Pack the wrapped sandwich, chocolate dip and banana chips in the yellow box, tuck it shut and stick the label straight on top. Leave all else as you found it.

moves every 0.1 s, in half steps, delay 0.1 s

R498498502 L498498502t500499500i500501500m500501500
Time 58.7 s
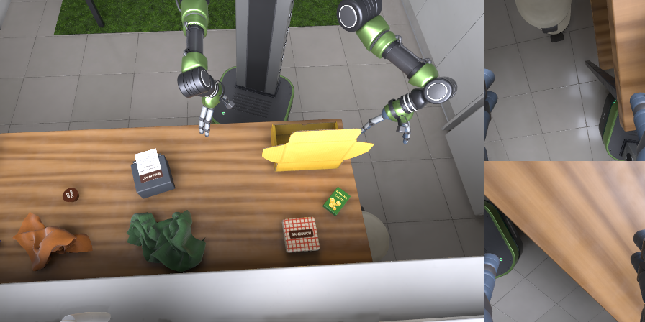C566 R479733393503599484445489417126t500425646i512574647m488574647e463665473 L628733377502599484403505524126t500575645i512426647m488426647e592667451

R475488503492512498500 L475486505493502503500t500491500i500509500m500509500
R438470504483528495500 L437466510482504507500t500488500i500512500m500512500
R403454505471544492500 L399448515471506511500t500489500i500511500m500511500
R380444507465554491500 L376436518467508514500t500489500i500511500m500511500
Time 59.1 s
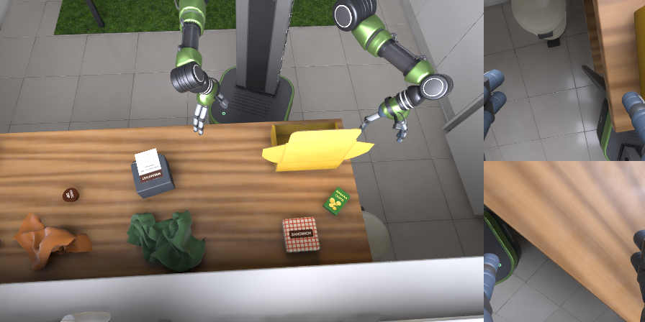C566 R471728393503597475434483427126t500425646i512574647m488574647e460669481 L619728378498597476403504525109t500564646i512438647m488438647e586671458

R372440507463558491500 L368434519464510515500t500489500i500511500m500511500
R373440505463560491500 L368434519462510515500t500489500i500511500m500511500
R375440502461560490500 L368436517462510517500t500489500i500511500m500511500
R375442502461560490500 L369436515462508517500t500489500i500511500m500511500
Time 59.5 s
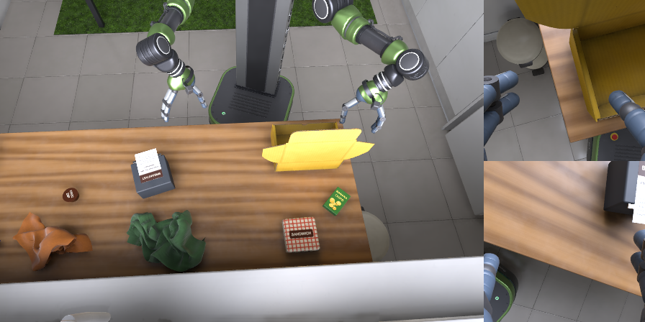C566 R448718393496589454411475461126t500425646i512574647m488574647e455674495 L595716380488589455405502530082t500550646i512451647m488451647e574677474

R375440502461560490500 L367434514462508517500t500489500i500511500m500511500
R373440503461560490500 L368434517462510517500t500489500i500512500m500512500
R373440503461560490500 L370436517464510517500t500496499i500504499m500504499
R375442502463558491500 L376440516464510515500t500484497i500513498m500513498
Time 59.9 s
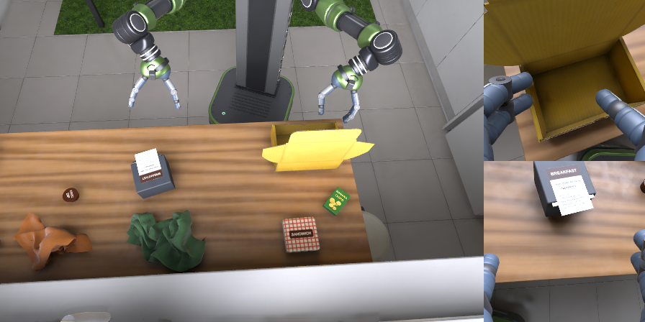C566 R424707392481576438403477502126t500425646i512574647m488574647e454676504 L571704382477574437406501535057t500538646i512463647m488463647e565678489

R375442502463560491500 L396448512471508513500t500496499i500503499m500503499
R376440500463560493500 L423462509478506510500t500485497i500512498m500512498
R380442501463558493500 L454476507486504507500t500505501i500497501m500497501
R388444500465556493500
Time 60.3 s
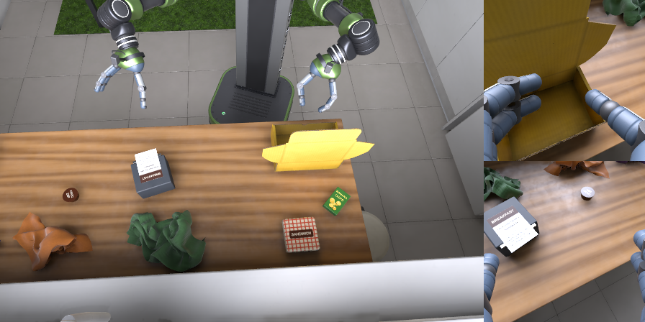C566 R401696392461564433410488541126t500425646i512574647m488574647e453677508 L555697384471563428408500538038t500527644i512472645m488472645e563677498

R406454500469546494500
R431466501476534495500
R457480500486522497500
R482488500
